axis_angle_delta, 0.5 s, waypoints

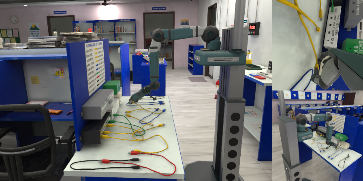R 608 -94 30, 45 -59 -67, 80 60 0, 2, tips 18 34 106, 22 59 109, 6 44 65. Base. Camera 421 1571 546, 9 -97 -24, -100 -8 -3

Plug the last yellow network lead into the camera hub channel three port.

position: 0.0 -0.1 1.7; rotation: -0.56 -0.03 -0.83 0.2; gripper: 0.0; thumb: 0.0 0.6 -0.3; index: -0.2 -0.9 -0.5; middle: 0.0 0.1 -0.3
base: 0.0 0.0 0.0
